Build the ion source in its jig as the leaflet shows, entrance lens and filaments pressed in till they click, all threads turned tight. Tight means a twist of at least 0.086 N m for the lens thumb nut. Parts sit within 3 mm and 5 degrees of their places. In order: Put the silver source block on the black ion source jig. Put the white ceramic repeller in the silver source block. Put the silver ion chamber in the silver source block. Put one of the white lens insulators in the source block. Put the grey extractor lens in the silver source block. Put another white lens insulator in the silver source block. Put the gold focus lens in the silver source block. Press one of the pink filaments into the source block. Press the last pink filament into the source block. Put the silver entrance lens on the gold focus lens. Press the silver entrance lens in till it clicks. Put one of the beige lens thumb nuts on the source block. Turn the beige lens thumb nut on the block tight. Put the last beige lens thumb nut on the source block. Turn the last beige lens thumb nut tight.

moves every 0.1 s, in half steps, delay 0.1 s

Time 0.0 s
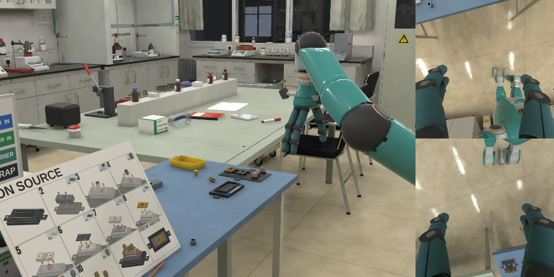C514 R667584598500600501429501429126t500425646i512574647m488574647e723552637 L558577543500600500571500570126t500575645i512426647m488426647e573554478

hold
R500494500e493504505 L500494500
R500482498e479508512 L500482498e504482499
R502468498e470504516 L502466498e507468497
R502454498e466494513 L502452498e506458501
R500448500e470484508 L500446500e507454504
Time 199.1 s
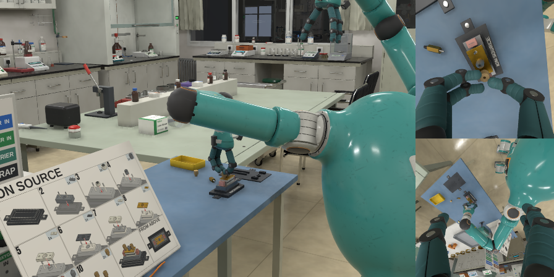C514 R582516630477597490548502412126t500425646i512574647m488574647e645511656 L507625628500600500538500407006t500513630i512487632m488493629e480555558

L497502503500608500500
L499502504500578500500
L500500502500534500500
hold
Lm500499501
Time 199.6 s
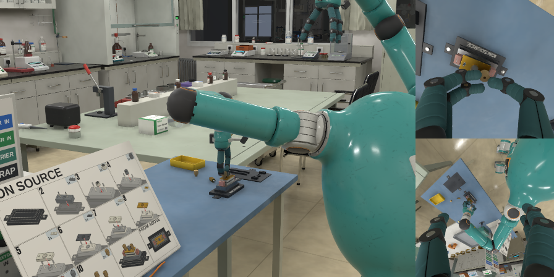C514 R582516630477597490548502412126t500425646i512574647m488574647e645511656 L507625628500600500483500401007t500513630i512487632m488492629e480556559

Lt500497498i500506497
Lt500499499i500503499m500499500
L498498500t500501500i500499500m500500499
L498498498500468500500t500502500i500498500m500499499
L501498496500424500500t500503500i500496500m500497500
L503500495500398500500t500505500i500495500m500493501
L503500497500392500500i500497499m500493501
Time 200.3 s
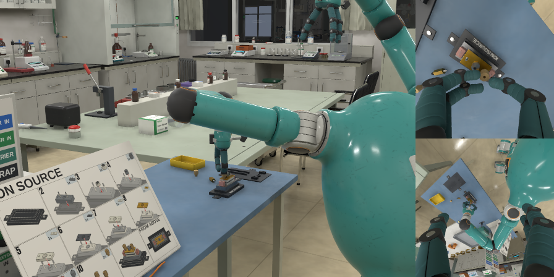C514 R582516630477597490548502412126t500425646i512574647m488574647e645511656 L507625628500600500519500402011t500516630i512485632m488491629e480556558

L503500497500390500500t500502499i500499499m500494501
L503500497500390500500m500496501
L505500497500390500500
L504498499500390500500
L506500501500390500500
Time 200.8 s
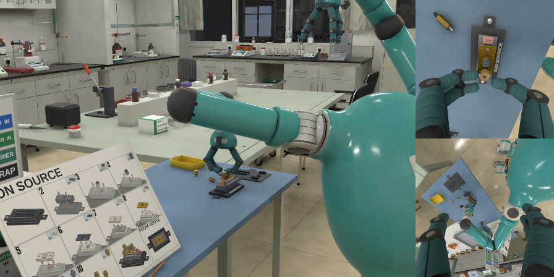C514 R582516630477597490548502412126t500425646i512574647m488574647e645511656 L508625627500600500597500474018t500518629i512483631m488483630e481556558

L506500501500390500500
L504500501500390500500
L504500501500390500500
L503500503500390500500e501496504
L503500505500390500500
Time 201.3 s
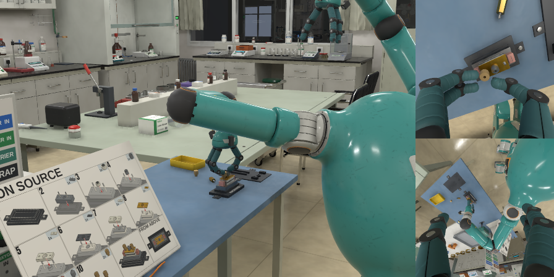C514 R582516630477597490548502412126t500425646i512574647m488574647e645511656 L509625627500600500573500568018t500518629i512483631m488483630e480556559

L503498507500392500500
L501502504500390500500
L499502504500388500500
L499500504500388500500
L499500504500390500500
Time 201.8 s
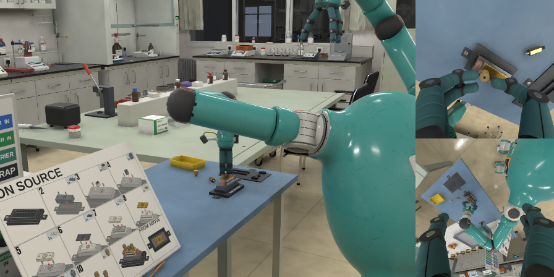C514 R582516630477597490548502412126t500425646i512574647m488574647e645511656 L510625628500600500491500600018t500518629i512483631m488483630e480556560

L497500503500390500500
L497500503500390500500
L497500503500390500500
L495500503500390500500
L494500501500390500500
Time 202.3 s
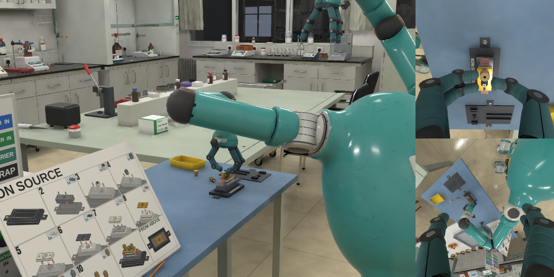C514 R582516630477597490548502412126t500425646i512574647m488574647e645511656 L509625629500600500407500535018t500518629i512483631m488483630e480557561

L494500499500390500500e503492497
L496500499500390500500
L496500499500392500500
L497504497500392500500
L497502497500422500500
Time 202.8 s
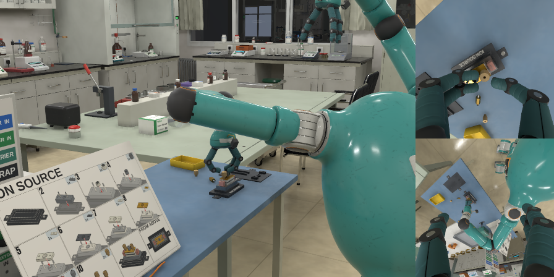C514 R582516630477597490548502412126t500425646i512574647m488574647e645511656 L507625629500600500420500440018t500518629i512483631m488483630e480556560

L498502498500466500500
L500500500500492500500
hold
hold
Lt500498501i500502500m500501501
Lt500494501i500505500m500504501
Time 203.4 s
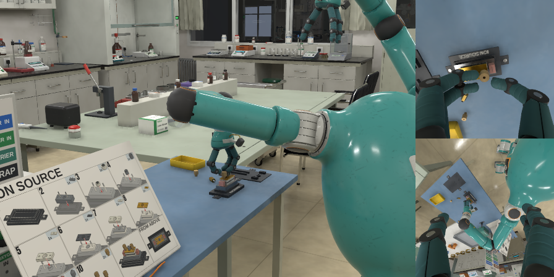C514 R582516630477597490548502412126t500425646i512574647m488574647e645511656 L507625629500600500430500428018t500518629i512483631m488483630e480556560

Lm500505500
Li500505500m500505500
Lt500501499i500501499m500501499
Lt500499498i500503498m500502499
Lt500498497m500502498
Lt500496498i500505498m500503499
L500500500500502500500m500503499
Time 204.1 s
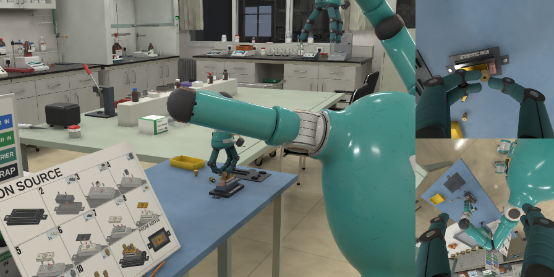C514 R582516630477597490548502412126t500425646i512574647m488574647e645511656 L507625629500600500430500428009t500514629i512487631m488489630e480556560

L502500500500532500500t500495498i500506498m500503499
L503500503500576500500t500494497i500507497
L503500503500602500500i500508497m500503499
L505502503500608500500t500493496i500508496
L506502501500610500500t500492496i500509496m500503499
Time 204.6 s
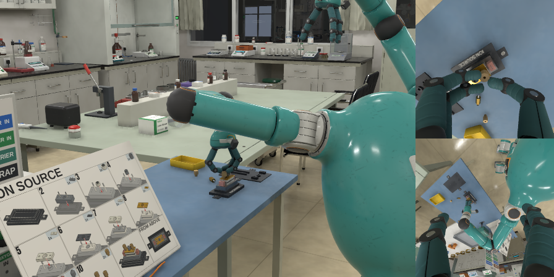C514 R582516630477597490548502412126t500425646i512574647m488574647e645511656 L508625629500600500403500476006t500513629i512486631m488493628e480556561

L506502501500610500500
L506502499500612500500t500493496m500501500
L507502497500612500500t500494497i500508497m500499501
L505502497500612500500t500495497i500507497m500498501
L505502497500610500500
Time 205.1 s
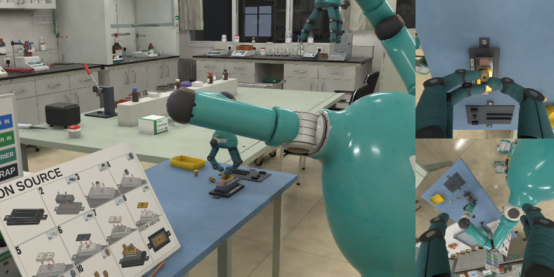C514 R582516630477597490548502412126t500425646i512574647m488574647e645511656 L509625629500600500429500571005t500513629i512486631m488494628e480557561

L503502497500608500500t500496498
L503502495500610500500i500506497m500499500
L501502494500610500500e503492495
L501502494500610500500
L499502496500610500500i500507497
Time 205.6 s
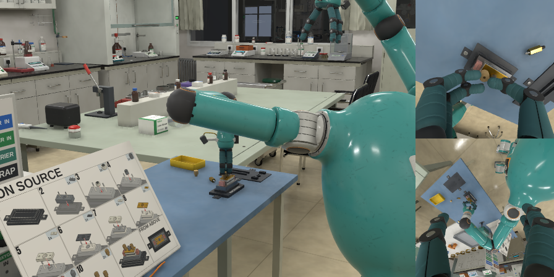C514 R582516630477597490548502412126t500425646i512574647m488574647e645511656 L510625628500600500522500598006t500513629i512486631m488493629e480556560

L499502496500610500500
L497502495500610500500
L497502495500610500500
L495500497500610500500
L494500499500612500500
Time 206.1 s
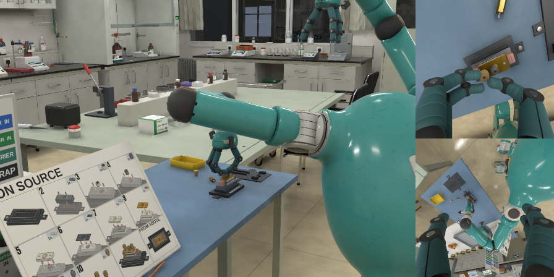C514 R582516630477597490548502412126t500425646i512574647m488574647e645511656 L509625627500600500594500533006t500513629i512486631m488493629e480556558

L494502499500610500500
L494502501500610500500
L496502501500610500500
L495502503500610500500
L495500503500610500500
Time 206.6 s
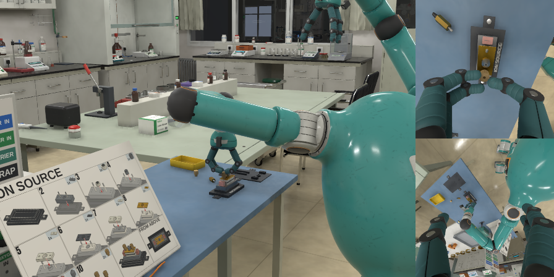C514 R582516630477597490548502412126t500425646i512574647m488574647e645511656 L508625627500600500578500437006t500513630i512486632m488493629e481556558

L497500503500610500500
L497502505500610500500
L499502506500610500500
L499500504500578500500
L500500502500534500500
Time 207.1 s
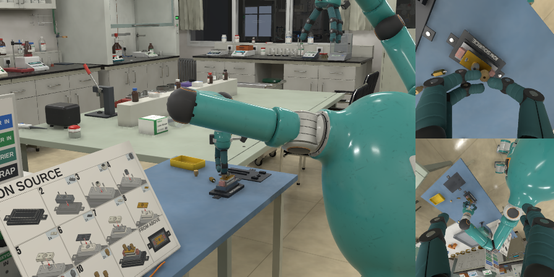C514 R582516630477597490548502412126t500425646i512574647m488574647e645511656 L507625628500600500490500401006t500513630i512487632m488493629e480556559

hold
hold
Lt500497499i500504498
L500498500t500499500i500501500
L500498500500488500500t500501500i500499500m500499500
L500498498500448500500t500503500i500497500m500497500
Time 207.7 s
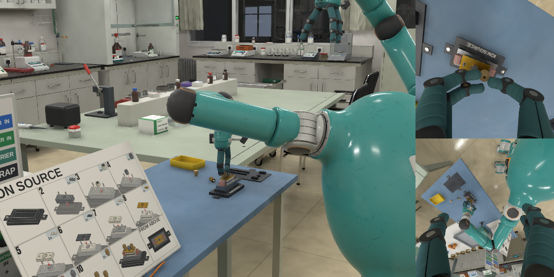C514 R582516630477597490548502412126t500425646i512574647m488574647e645511656 L507625628500600500484500401006t500513630i512487632m488493629e480556559

L501498496500410500500t500504500i500496500m500496500
L501500494500392500500t500505500i500496500m500493501
L503500495500390500500i500498499m500493501
L503500497500390500500t500501499m500495501
L504500499500390500500i500500499m500497501
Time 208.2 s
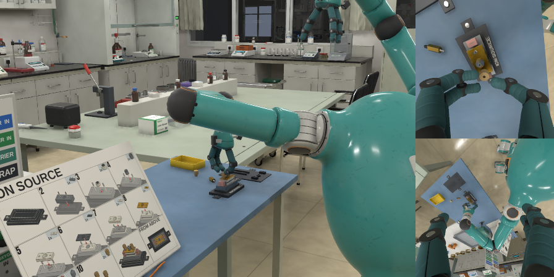C514 R582516630477597490548502412126t500425646i512574647m488574647e645511656 L508625627500600500564500423017t500518630i512483631m488485629e480556558

L504500499500390500500
L506500499500390500500m500499501
L504500499500390500500
L504500501500390500500
L503500503500390500500
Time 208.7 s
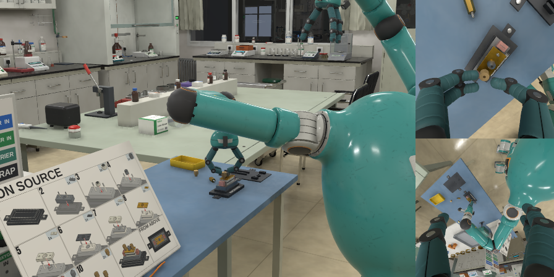C514 R582516630477597490548502412126t500425646i512574647m488574647e645511656 L509625627500600500599500513018t500518629i512483631m488484631e480556558

L505500503500388500500
L503500503500390500500
L503500505500390500500
L501500504500390500500
L501500504500390500500e501498506
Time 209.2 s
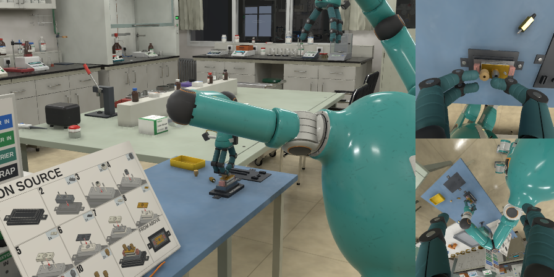C514 R582516630477597490548502412126t500425646i512574647m488574647e645511656 L510625628500600500531500595018t500518629i512483631m488483631e480557560

L499500506500392500500
L499500506500390500500
L499502504500390500500
L497500503500390500500
L495500503500392500500
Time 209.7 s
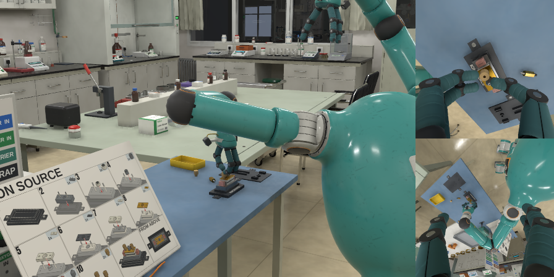C514 R582516630477597490548502412126t500425646i512574647m488574647e645511656 L509625629500600500436500577018t500518629i512483631m488483631e480557561

L496500501500390500500
L496500501500390500500
L496500501500390500500
L496500499500392500500
L494500499500390500500
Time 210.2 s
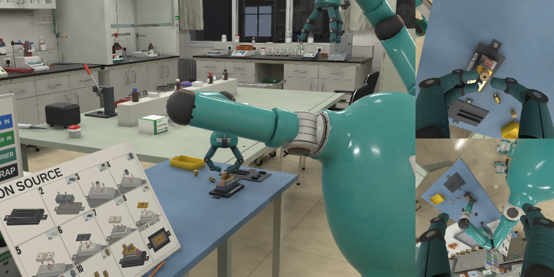C514 R582516630477597490548502412126t500425646i512574647m488574647e645511656 L508625629500600500401500486018t500518629i512483631m488483631e480558561

L495502497500390500500
L497504497500402500500
L498502500500444500500
L500500500500482500500
hold
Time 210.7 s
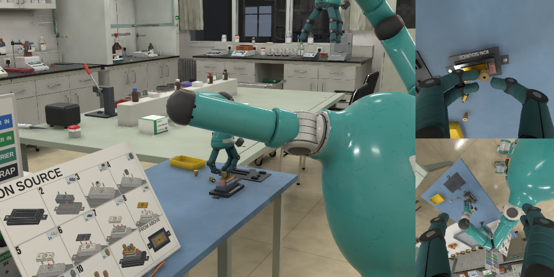C514 R582516630477597490548502412126t500425646i512574647m488574647e645511656 L507625629500600500430500428018t500518629i512483631m488483631e480557560

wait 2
Lt500495500i500505500m500505500
hold
Li500505500m500505500
Lt500497500i500504500m500504500
Lt500500499i500502499m500501499
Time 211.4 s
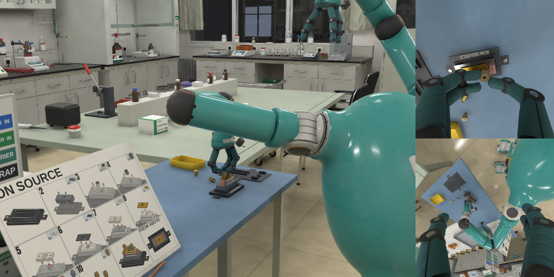C514 R582516630477597490548502412126t500425646i512574647m488574647e645511656 L507625629500600500430500428009t500514629i512487631m488488631e480557560

L500502500t500495496i500506496m500504497
Lt500491493i500509494m500507495
Lt500491494i500509495
L500500500500514500500t500490495i500510495m500505498
L502500502500554500500t500491495m500502500
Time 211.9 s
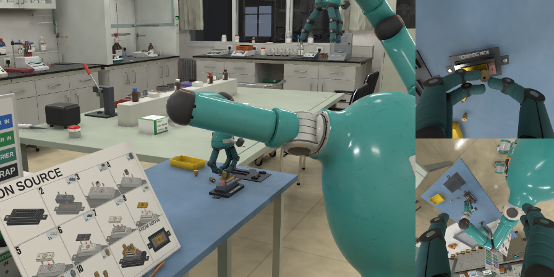C514 R582516630477597490548502412126t500425646i512574647m488574647e645511656 L507625629500600500428500431005t500513629i512486631m488496626e480557560

L503500503500590500500t500492496i500510496e501494504
L505502503500606500500t500493496i500509496m500499501
L506502501500610500500t500494497m500498502
L506502501500610500500t500495497i500508497
L506502499500610500500t500496498i500507497m500498502
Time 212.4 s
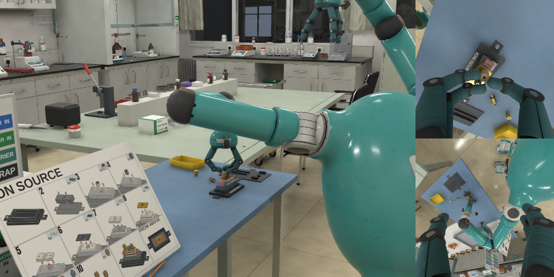C514 R582516630477597490548502412126t500425646i512574647m488574647e645511656 L508625629500600500401500517005t500513629i512486631m488495628e480557561

L507502497500610500500m500498501
L505502497500612500500t500497498i500506497
L505502497500610500500
L505502495500608500500m500499500
L503502495500610500500
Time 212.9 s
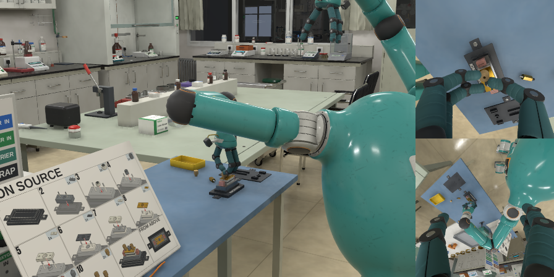C514 R582516630477597490548502412126t500425646i512574647m488574647e645511656 L509625629500600500453500588006t500513629i512487631m488493629e480557561

L501500494498610500500t500496498
L501500494500610500500i500506497
L499500496500610500500t500495498m500501500
L499500496500612500500i500507497
L499500496500610500500
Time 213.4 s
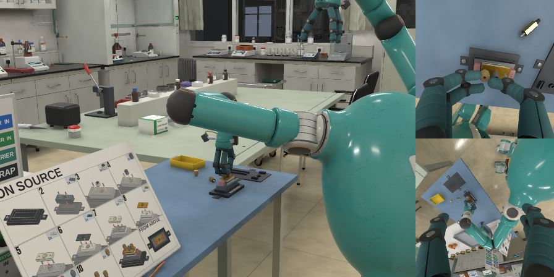C514 R582516630477597490548502412126t500425646i512574647m488574647e645511656 L510625627500600500559500581006t500513629i512487631m488493629e480557559

L497500495500610500500
L497502497500610500500
L497502497500610500500t500496498i500507497
L494500499500610500500
L494502499500610500500t500497498i500506497m500499500
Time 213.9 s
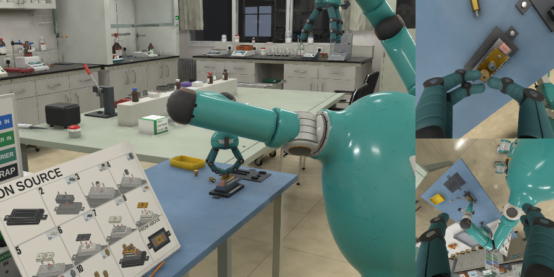C514 R582516630477597490548502412126t500425646i512574647m488574647e645511656 L509625627500600500600500492006t500513630i512486631m488493629e480557558

L496502501500610500500
L496500501500608500500
L495500503500610500500
L497500503500612500500i500507497
L497500503500612500500e501496504
